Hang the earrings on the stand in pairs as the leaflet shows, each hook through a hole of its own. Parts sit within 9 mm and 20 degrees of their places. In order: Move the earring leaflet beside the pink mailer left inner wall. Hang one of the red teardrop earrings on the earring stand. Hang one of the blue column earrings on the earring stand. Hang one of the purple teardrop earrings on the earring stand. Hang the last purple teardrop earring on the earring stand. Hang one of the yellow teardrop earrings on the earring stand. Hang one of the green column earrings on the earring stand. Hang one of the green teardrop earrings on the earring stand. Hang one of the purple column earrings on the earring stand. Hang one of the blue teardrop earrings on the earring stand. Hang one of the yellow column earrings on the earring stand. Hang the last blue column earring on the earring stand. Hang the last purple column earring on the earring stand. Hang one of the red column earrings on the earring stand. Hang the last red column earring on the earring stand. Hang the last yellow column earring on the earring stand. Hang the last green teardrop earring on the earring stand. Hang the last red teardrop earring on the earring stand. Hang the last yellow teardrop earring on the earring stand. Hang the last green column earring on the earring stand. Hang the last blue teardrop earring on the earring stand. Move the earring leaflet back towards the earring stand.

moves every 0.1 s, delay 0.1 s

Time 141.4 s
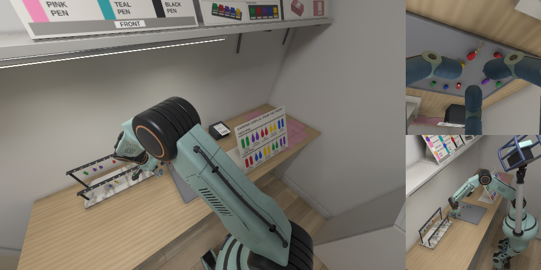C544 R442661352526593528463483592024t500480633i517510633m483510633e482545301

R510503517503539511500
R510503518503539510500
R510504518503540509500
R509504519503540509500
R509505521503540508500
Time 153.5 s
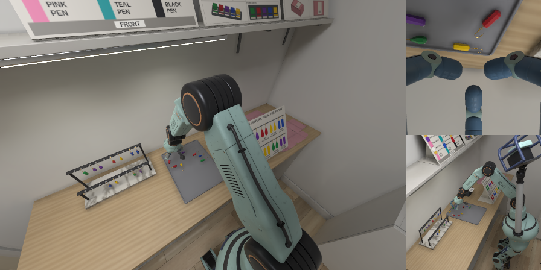C544 R452662381473592527406482470024t500479632i517510633m483510633e504540315

R511507512501462484500
R509507511501461485500
R509508511500461486500
R510509513500460486500
R511512514499463487500
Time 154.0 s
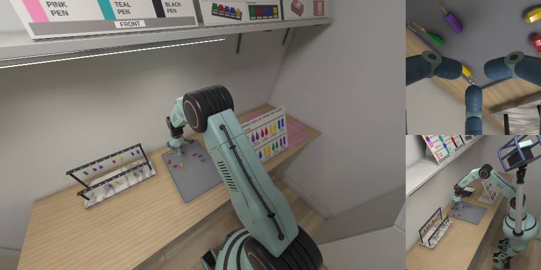C544 R459666388489599512446505416024t500479632i517510633m483510633e502549323

R512515515498467488500
R510516513498477492500
R506516509499490496500
R503512504
hold
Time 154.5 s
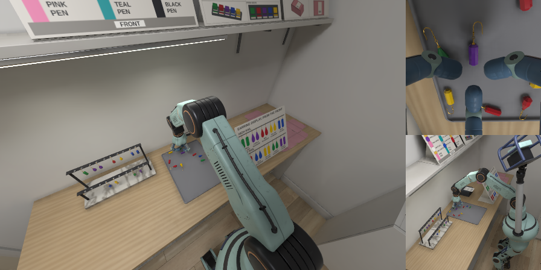C544 R465674395502600507494507400024t500479632i517510633m483510633e500560330

R501500500500501500500
hold
hold
R494508498499500503500
R490516495498500505500
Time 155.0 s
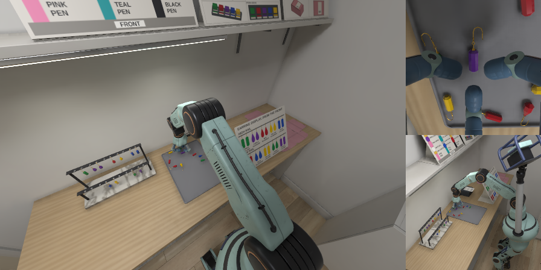C544 R466675395502600507493507400024t500479632i517510633m483510633e500561330

R493518496498500503500
R497516499
R500511500
R501506499
R502500495
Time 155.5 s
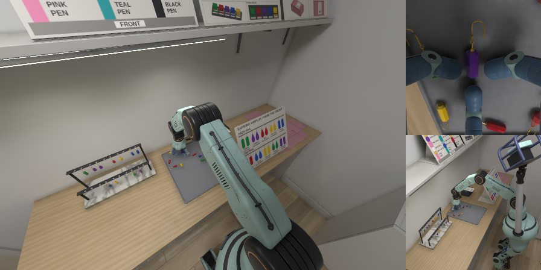C544 R463683394498600505493505400024t500479632i517510633m483510633e499566332

R504497491
R503497494
hold
R500500500t500501500
hold
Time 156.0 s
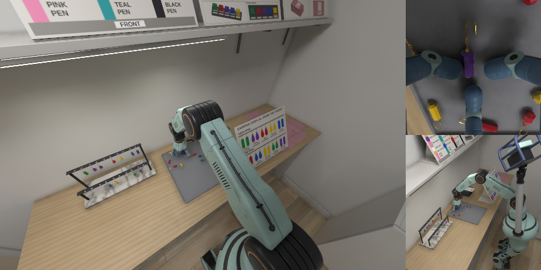C544 R464683391498600505493505400024t500479632i517510633m483510633e499563331

hold
hold
R499502502i496497500m504497500
R498504504
R498503504i495497500m504497500
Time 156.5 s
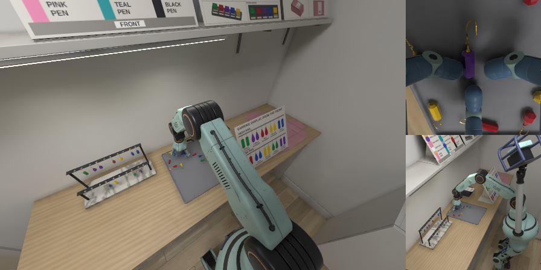C544 R464683392498600505493505400021t500480632i516509633m484509633e499565332

Rt500503499i498499498m502499498
Rt500504501i498499500m501499500
Rt500505500i499500500
Rt500499500i499500500m501500500
Rt500501498i497498498m504498498
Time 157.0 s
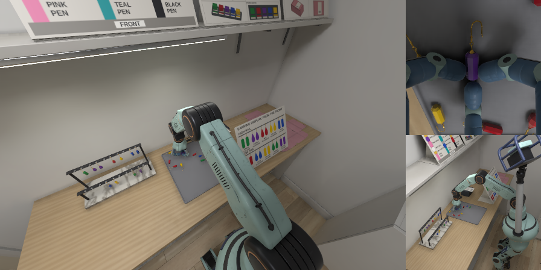C544 R463684392498600505493505400013t500485633i512507632m487507633e499565332

Rt500502500i500500501m501500500
Ri501500501
R500498499t500501500i499499499m501500500
R499489496501503501500i497498497
R497480492501508502500t500500499i496498498m503498499
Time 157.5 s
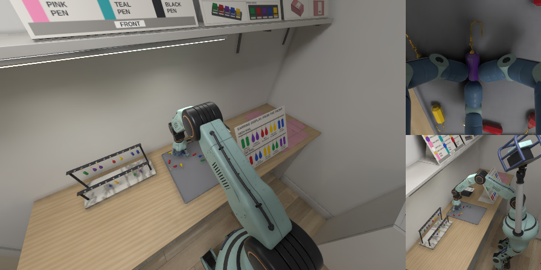C544 R463683392498600505493505400011t500485632i512507632m489507632e499563331

R495479487502520504500i497498499m502499499
R493484485502533505500t500502499m502499499
R493488485501539506500
R493492486500540507500i499498499m500499500
R493494486500540508500t500501499m499500500
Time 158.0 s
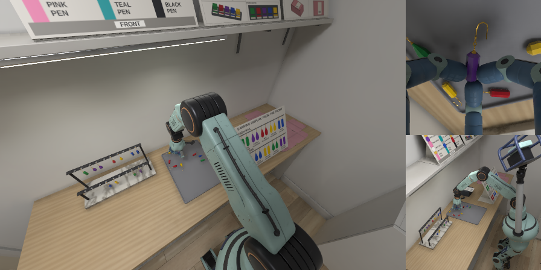C544 R460674386493599510450506414010t500485632i510507632m491506632e500553325

R494494486500540508500m499500501
R495495487499539509500t500501500i500499500
R494496489499539510500
R494496489499539510500
R493497487498538511500
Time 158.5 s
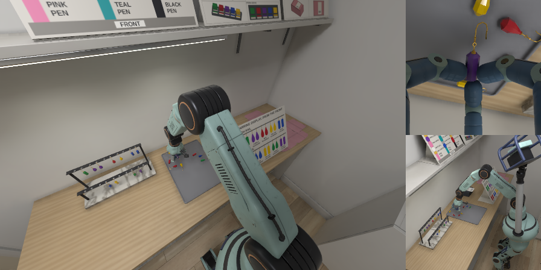C544 R456671379487598517404492471010t500485633i510507633m490506633e500546320

R490496481500534515500
R486495473504529519500
R482494466509516521500
R479494463512507521500
R482495470505513522500
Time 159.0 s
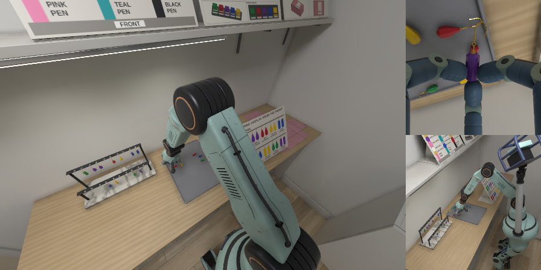C544 R449668367470590533411462523010t500485633i510507633m490506633e500539311

R485496480495524524500
R490498488489529524500
R492499490486530524500
R494499491485529524500
R493499492484529524500
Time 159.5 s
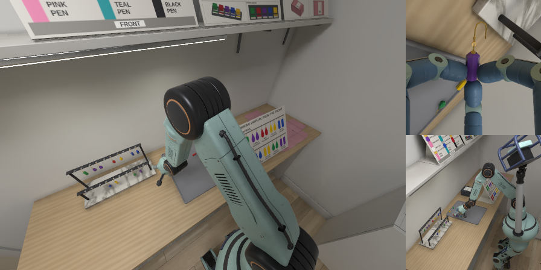C544 R442666356452575545452435558010t500485633i510507633m490506633e497537307

R493499492483527524500
R492499492482526525500
R492499492481526526500
R492499492481525526500
R491500491480524526500
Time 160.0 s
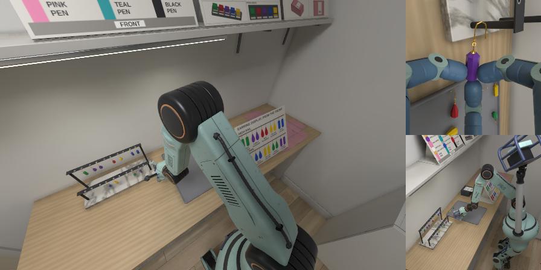C544 R437665352442565549525457587010t500485633i510507633m490506633e492540307

R491500491480523526500
R490499492479523527500
R489499492478522527500
R487500492478520527500
R487501493478518528500
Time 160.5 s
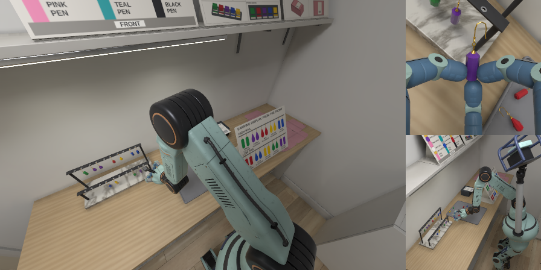C544 R432664347434555552566509574010t500485633i510507633m490506633e488544307

R485501495477517529500
R482502497477516528500
R480504501480513526500
R480505505484510522500
R483505507491506514500
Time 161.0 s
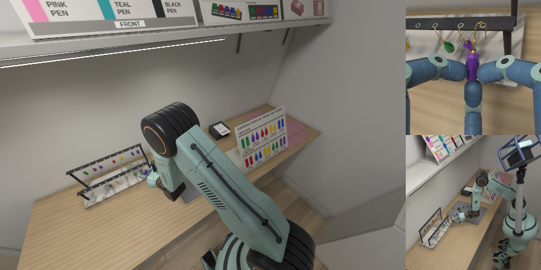C544 R422665345425540553563569536010t500485633i510507633m490506633e481553308

R487504508498502506500
R493503505501501502500
hold
hold
hold
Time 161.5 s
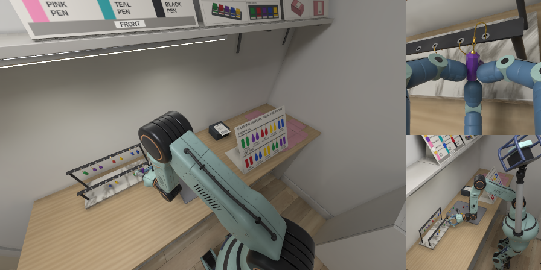C544 R417667348424533555555579528010t500485633i510507633m490506633e478559309

R499500502
R497501503
R497502503
R497503502
R497503502
